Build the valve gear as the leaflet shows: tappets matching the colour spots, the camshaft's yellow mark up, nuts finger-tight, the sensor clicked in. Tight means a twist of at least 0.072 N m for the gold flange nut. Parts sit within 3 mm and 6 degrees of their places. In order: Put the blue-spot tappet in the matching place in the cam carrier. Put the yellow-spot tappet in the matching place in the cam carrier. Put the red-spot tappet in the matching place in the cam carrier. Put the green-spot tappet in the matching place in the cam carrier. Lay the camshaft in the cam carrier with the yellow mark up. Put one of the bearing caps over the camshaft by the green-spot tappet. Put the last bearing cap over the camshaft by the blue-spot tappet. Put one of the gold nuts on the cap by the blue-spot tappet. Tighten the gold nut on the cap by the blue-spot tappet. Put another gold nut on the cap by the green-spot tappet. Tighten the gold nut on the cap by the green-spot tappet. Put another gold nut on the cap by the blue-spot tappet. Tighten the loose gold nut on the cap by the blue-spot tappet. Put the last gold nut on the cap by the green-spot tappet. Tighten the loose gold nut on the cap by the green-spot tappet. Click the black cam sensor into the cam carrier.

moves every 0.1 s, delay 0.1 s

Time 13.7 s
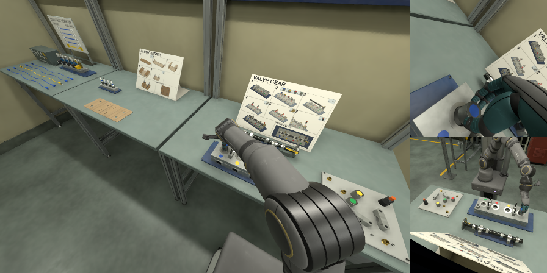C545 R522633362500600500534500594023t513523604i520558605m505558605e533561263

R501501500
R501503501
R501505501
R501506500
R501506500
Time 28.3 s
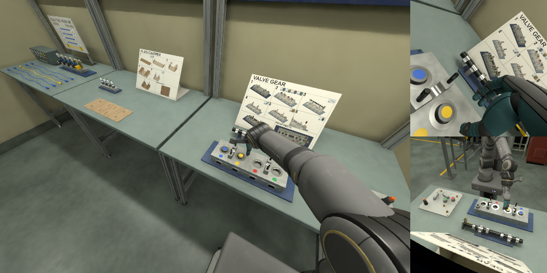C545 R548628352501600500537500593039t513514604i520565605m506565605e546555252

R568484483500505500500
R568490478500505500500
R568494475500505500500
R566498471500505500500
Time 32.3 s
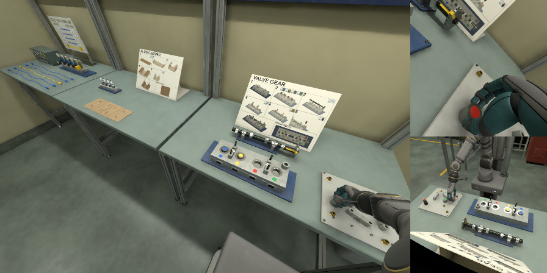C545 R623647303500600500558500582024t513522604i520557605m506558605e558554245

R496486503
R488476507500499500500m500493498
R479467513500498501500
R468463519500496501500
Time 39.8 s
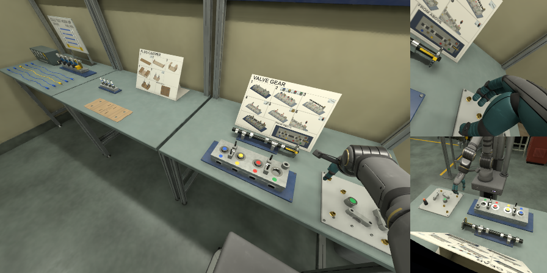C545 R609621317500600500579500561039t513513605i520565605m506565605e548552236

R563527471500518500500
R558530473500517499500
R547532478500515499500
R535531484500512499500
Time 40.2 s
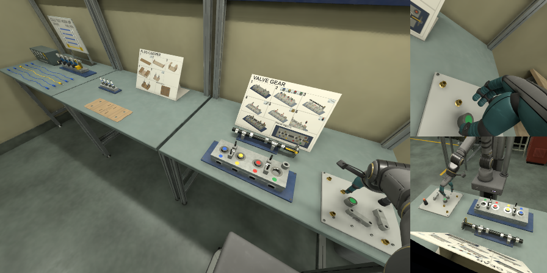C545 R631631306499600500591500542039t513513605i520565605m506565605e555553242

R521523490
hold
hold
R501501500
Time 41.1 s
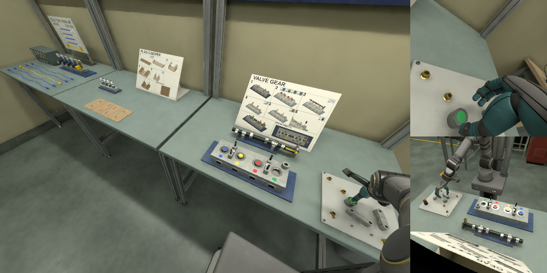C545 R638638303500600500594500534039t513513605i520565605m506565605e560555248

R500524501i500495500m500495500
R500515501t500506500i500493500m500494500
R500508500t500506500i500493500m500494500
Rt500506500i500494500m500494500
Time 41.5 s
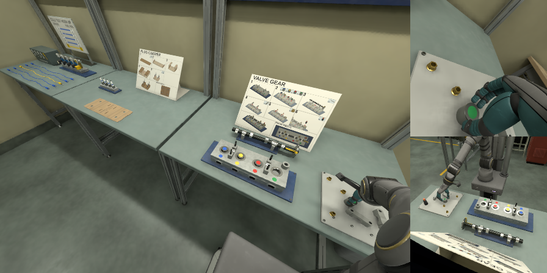C545 R638646303500600499594500534028t512519605i520559606m506560606e562556251

R500501500t500504499i499497499m500498499
Rt501511497i499495498m500496498
Rt502517495i499493498m499494497
Rt502518494i499492497m499493497
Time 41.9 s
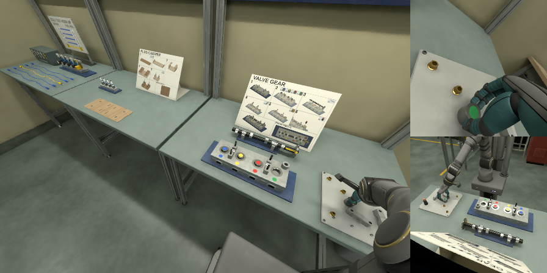C545 R638647303500600500594500534024t512521605i520557605m506557605e562556252

Rt502518495i499491498m499492498
Rm500492497
hold
hold
hold
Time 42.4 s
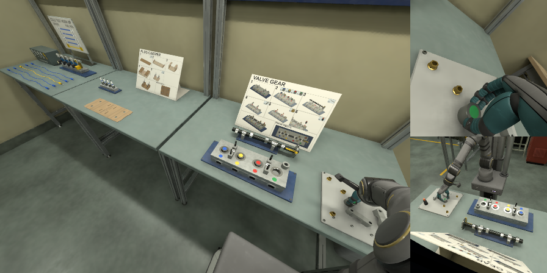C545 R638647303500600500594500534023t513522605i521557606m505557605e562556252

R500501500
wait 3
R496491502500499501500
R490481504500496501500
R477470510500490500500
R465466515500485500500
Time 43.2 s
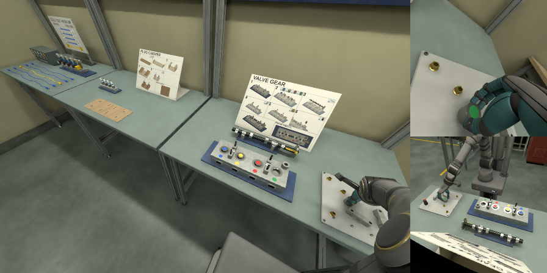C545 R637645304500600500594500535023t513522605i521556606m505557605e561556250

R453466521500480500500
R445469525500478500500
R440473527500476500500
R437477529500476501500
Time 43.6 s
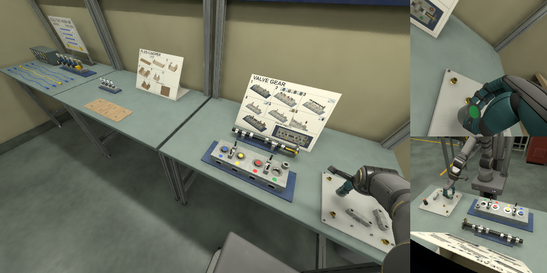C545 R624634309500600500585500552023t513522605i521556606m505557605e554553242

R436481529500476501500
R435484529500476501500i498490497
R434488529500476501500
R434493529500476501500
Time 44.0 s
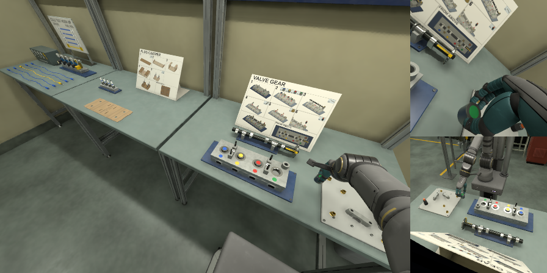C545 R604628319500600500569500572023t513522605i521556606m505557605e548552236

R435500529500476501500
R440508527500477501500
R452517522500480501500
R466523515500485500500
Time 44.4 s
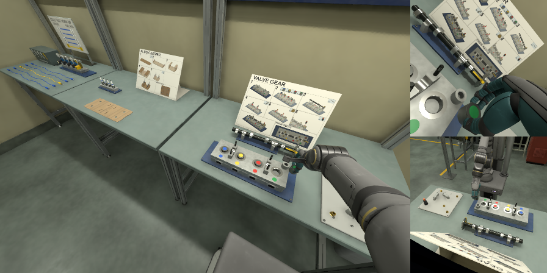C545 R583627328500600499547500588023t513521605i520556606m505557605e547552235

R481520509500490500500
hold
hold
hold
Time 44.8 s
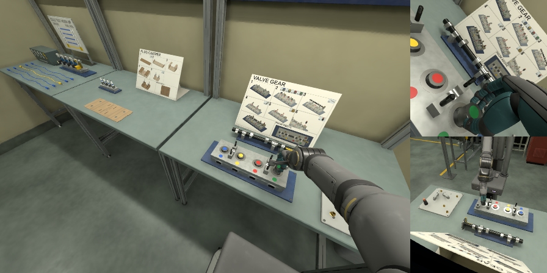C545 R574633332500600499535501594023t512521605i520556606m505557605e548552239

hold
R501500500
R502501500
R503503500501500501500
R503505500
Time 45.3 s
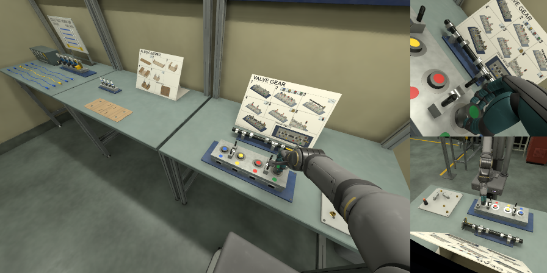C545 R574633332500600499534500594023t512521605i520556606m505557605e548552239

R502506500
R501506500
R501506500
R501507500
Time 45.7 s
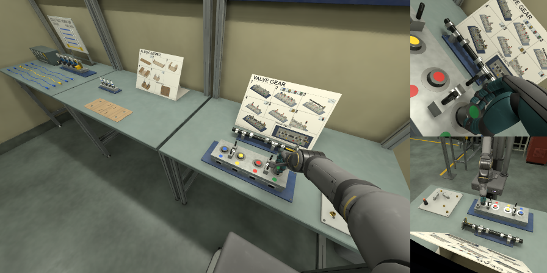C545 R574635332499600500534500594023t512521605i520556606m505557605e548552239

R501507500
R501508500
R501506500
hold
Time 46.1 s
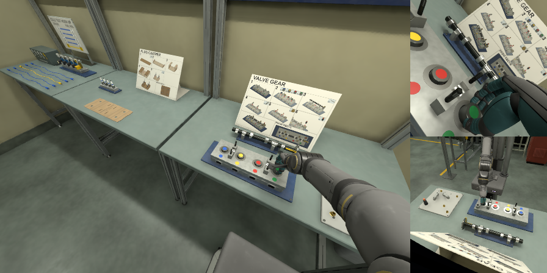C545 R574637332499600500534500594023t513521605i520556605m505557605e549553241

hold
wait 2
R501501500t501509498i499495499m500496499
Rt500499500i500499500m500499500
Ri500501500m500501500
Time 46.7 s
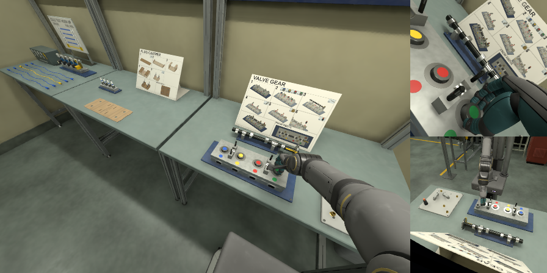C545 R574638332499600500534500594023t513521605i520556605m505557605e549553241

Rt500499500i500502500m500502500
Rt500499500i500503500m500503500
Rt500498500i500503500m500503500
Rt500493500i500507500m500506500
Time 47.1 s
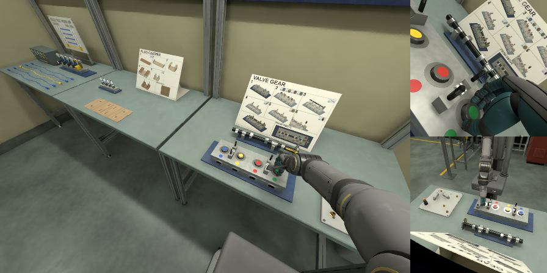C545 R574639332499600500534500594028t512519605i521559606m505559605e549553241

Rt500495500
hold
hold
R501490502501500499500
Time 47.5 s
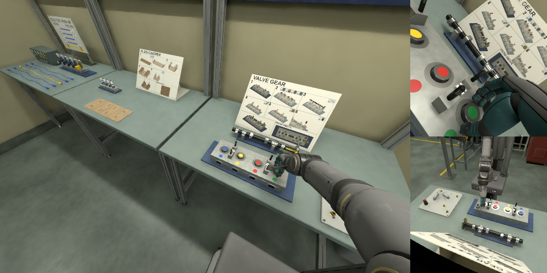C545 R574639332499600500534500594038t512514605i521565606m505564605e549553241

R501480505502500498500i499500500
R500467512505501495500
R500461521508501493500t500499500i500501500m500501500
R501461535511501491500t500498500i500502500m500503500
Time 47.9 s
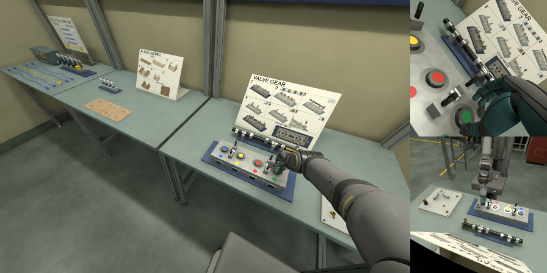C545 R574635333501600502534498594039t512513605i520565606m505565605e548552239

R501465547513501489500
R502474557513501488500
R501484562514501488500
R502497564514501488500
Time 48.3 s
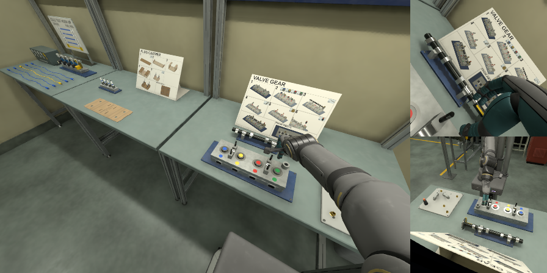C545 R575622347513598514534482592043t512512605i520567606m505568605e549553243

R502509563515501488500
R501523556515501488500
R500534547514501488500
R498539533512500490500e496521542
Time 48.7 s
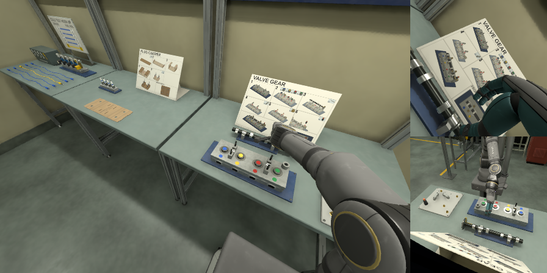C545 R576622365524593526533467588044t512511605i520567606m505568605e552557258

R498537520510500492500e497518533
R498526510507499495500
hold
R500505501
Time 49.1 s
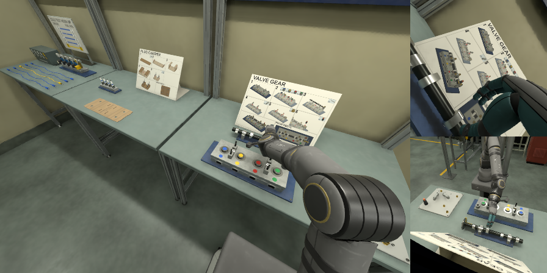C545 R576635376535586537529452583044t512511605i520567606m505568605e551563270

hold
hold
hold
hold
hold
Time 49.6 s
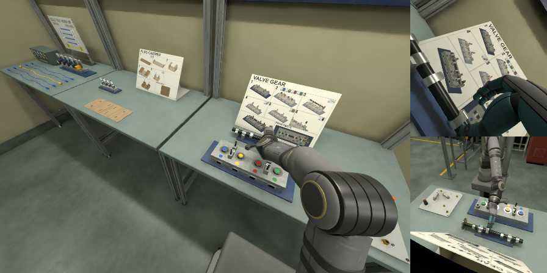C545 R576636376535585539528451582044t512511605i520567606m505568605e551563271

R501499499
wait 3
R502508502
R503516504
R504521506
R504521507t500504500i500497500m500497500
